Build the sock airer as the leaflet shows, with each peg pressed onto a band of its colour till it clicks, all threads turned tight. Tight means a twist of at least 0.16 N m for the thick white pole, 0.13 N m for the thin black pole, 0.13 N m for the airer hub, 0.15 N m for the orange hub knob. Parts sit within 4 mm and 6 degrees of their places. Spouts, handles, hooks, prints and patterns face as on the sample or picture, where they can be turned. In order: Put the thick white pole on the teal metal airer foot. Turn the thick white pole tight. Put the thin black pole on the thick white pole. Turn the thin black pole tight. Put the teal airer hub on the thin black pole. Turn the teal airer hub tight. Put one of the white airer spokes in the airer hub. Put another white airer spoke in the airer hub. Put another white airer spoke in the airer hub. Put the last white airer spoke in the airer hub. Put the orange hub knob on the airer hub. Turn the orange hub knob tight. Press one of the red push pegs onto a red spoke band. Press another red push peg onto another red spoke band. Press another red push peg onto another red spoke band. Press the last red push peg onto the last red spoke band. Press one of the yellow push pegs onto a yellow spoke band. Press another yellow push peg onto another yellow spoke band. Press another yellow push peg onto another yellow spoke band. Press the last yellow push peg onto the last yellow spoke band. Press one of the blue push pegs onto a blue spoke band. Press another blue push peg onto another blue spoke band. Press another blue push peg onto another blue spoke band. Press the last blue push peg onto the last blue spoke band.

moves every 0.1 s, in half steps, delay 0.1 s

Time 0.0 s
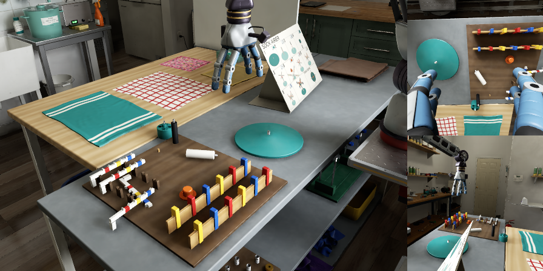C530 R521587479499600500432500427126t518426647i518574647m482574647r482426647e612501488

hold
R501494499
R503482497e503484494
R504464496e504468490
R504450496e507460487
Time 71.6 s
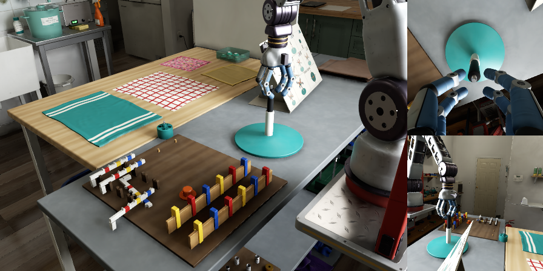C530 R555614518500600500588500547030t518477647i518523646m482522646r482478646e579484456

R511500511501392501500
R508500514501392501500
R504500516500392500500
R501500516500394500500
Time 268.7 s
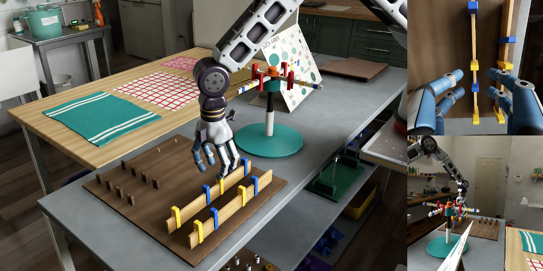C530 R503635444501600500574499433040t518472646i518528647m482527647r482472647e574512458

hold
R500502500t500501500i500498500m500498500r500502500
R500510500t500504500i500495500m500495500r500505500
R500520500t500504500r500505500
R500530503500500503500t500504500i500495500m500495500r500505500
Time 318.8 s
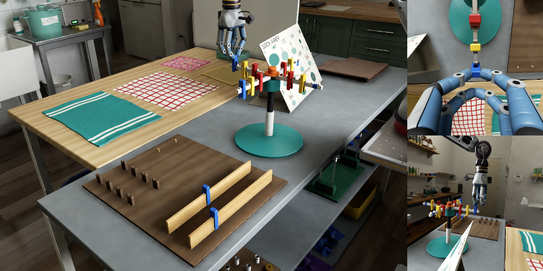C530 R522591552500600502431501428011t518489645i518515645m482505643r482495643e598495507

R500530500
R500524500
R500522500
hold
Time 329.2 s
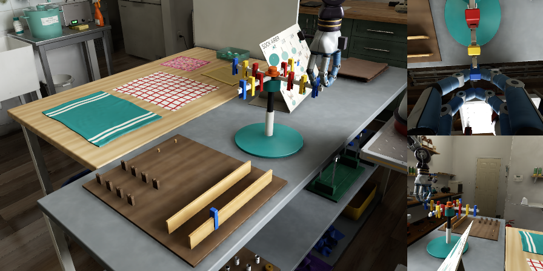C530 R583597493501600501570499572011t518487645i518514645m482505642r482496642e652473475

R497508503t500518492i500474488m500481489r500520489
R497504503t500499500i500499500m500499500r500501500
R499502504i500499500m500501500r500500499
R499498501i500499500r500500499
R499494501t500500499i500500499m500500499r500500499
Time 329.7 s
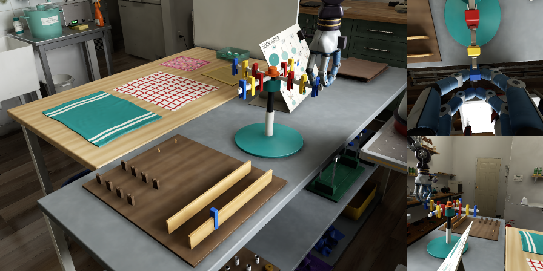C530 R583597493501600501570499571015t518485646i518515646m482507643r482494643e652473475

R500488500
R500474500t500496499i500504499m500504500r500496500
R497458497500498500500t500490500i500509500m500513502r500487502
R486448486500492500500t500486501i500513501m500517503r500482503
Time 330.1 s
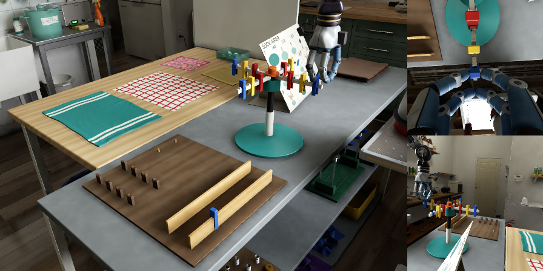C530 R583593493501600501570498572020t518482645i518518645m482509643r482491643e654473475

R469448469500482500500t500491501i500509501m500515503r500484503
R445470448499472499500t500497501i500504501m500510502r500490502
R425500428499464499500r500495501
R414526416497458500500
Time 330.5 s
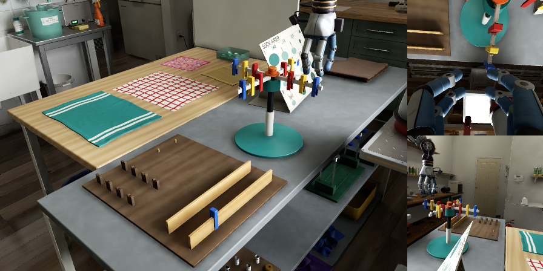C530 R574584485502600501558498581041t518472646i518528647m482526646r482474646e655473474

R412540412499454501500
R411550414499448501500r500499500
R412556415499446501500m500501500
R412560418497444503500
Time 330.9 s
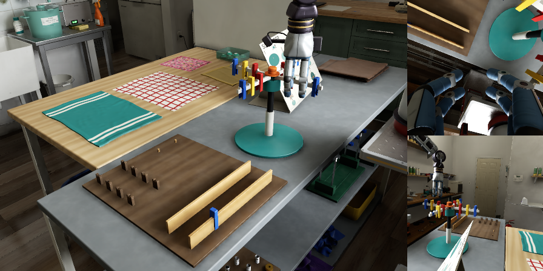C530 R556593467501600501526498596040t518472646i518528647m482527646r482473646e634475473

R414564416496442501500
R415564418497442500500
R417566419499442501500
R418568421497444503500
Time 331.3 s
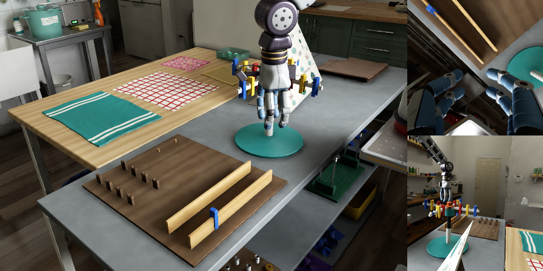C530 R538606450502600501485499599040t518472646i518528647m482528646r482472646e611483466

R418570421497446503500
R417572422497448503500
R418572421499450501500
R421570424499454501500
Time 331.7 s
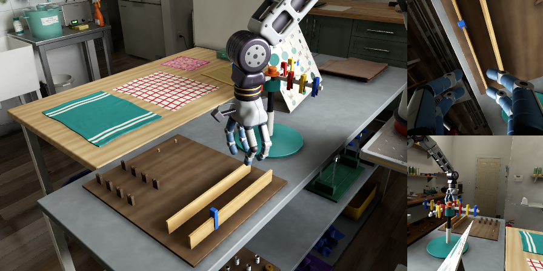C530 R520620433501600501449500586040t518472646i518528647m482528646r482472646e592496455

R425568428497460503500
R438558441496470501500
R452544458499480501500
R475522477499490501500
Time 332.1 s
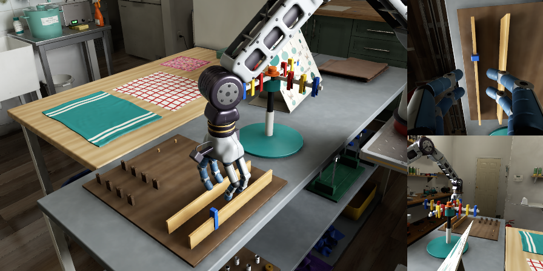C530 R506633419501600500428501569040t518472646i518528647m482528646r482472646e577512446

hold
R499500501
hold
Rt500501500i500498500m500499500r500501500
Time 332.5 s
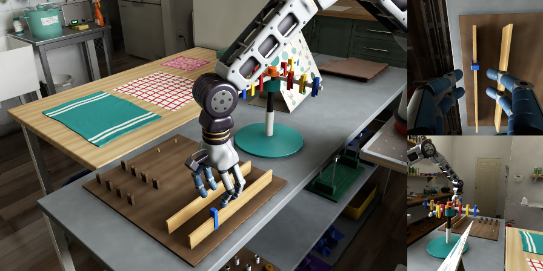C530 R504635418500600500426501567040t518472646i518528647m482528646r482472646e575516444

R500508500t500504500i500495500m500496500r500505500
R500520500t500504500i500495500
R500532500501500501500t500504500i500495500m500496500r500505500
R499536501t500504500i500495500m500496500r500505500
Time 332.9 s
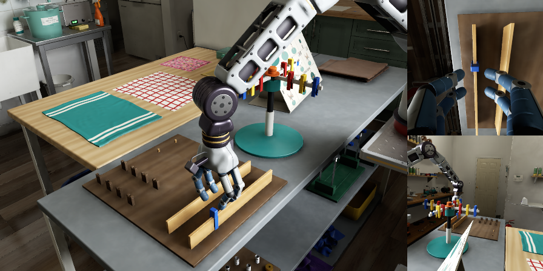C530 R504638418500600499426500568032t518476646i518524647m482525646r482476646e574517444

R500534500t500504500i500495500m500496500r500505500
R499526501t500504500i500495500m500496500r500505500
R500514500t500504500i500495500m500496500r500505500
R500508500t500504500i500495500m500496500r500505500
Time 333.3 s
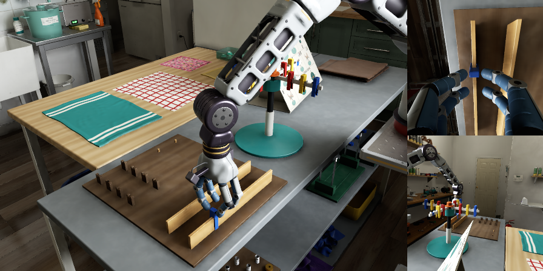C530 R504644418500600500426500567022t518481646i518518647m482520646r482482646e572521443

Rt500504500i500495500m500496500r500505500
R500502500t500504500i500494500m500496500r500505500
R501502501t500499500i500499499m500496500r500505500
R501504501i500500499m500496500r500503500
